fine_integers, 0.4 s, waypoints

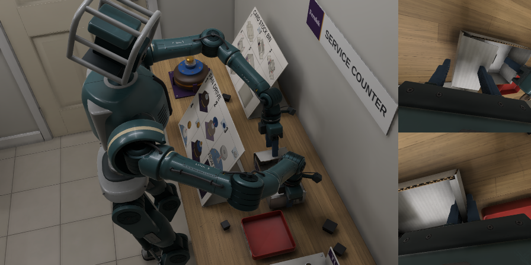R 508 -258 881, 1 -4 -100, -1 -100 4, 11. L 508 -64 944, 0 -30 -95, 0 -95 30, 58. Base. Camera 104 -1014 2153, 10 67 -74, 98 -20 -5
50779,-25845,88116,30978,-109,148,1076,50807,-6369,94408,28366,38,-76,5811,0,0,0

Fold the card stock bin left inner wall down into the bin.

50764,-25750,87942,30894,-92,131,886,50846,-8016,93286,28378,37,-88,4525,-58,17,1
